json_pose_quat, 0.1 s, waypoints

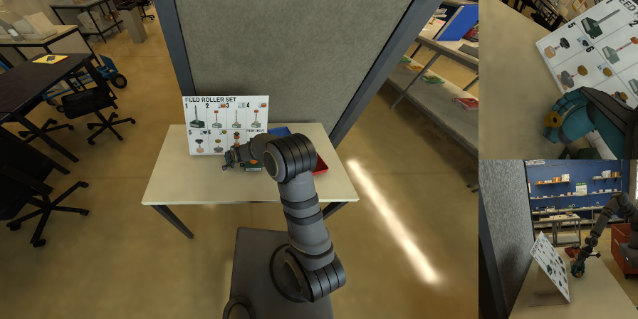R 500 260 837, 0 0 -100, 86 52 0, 31, tips 13 18 104, 20 62 105, 5 62 105. Base. Camera 14 167 1510, 61 6 -79, 10 -100 0
{"arm": {"position": [0.500, 0.260, 0.837], "rotation": [0.001, -0.492, -0.870, 0.002], "gripper": 0.031, "thumb": [0.013, 0.018, 0.104], "index": [0.020, 0.062, 0.105], "middle": [0.005, 0.062, 0.105]}, "base": [0.000, 0.000, 0.000]}

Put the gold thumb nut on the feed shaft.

{"arm": {"position": [0.500, 0.260, 0.834], "rotation": [0.000, -0.492, -0.870, 0.001], "gripper": 0.021, "thumb": [0.013, 0.022, 0.104], "index": [0.020, 0.054, 0.105], "middle": [0.005, 0.054, 0.105]}}
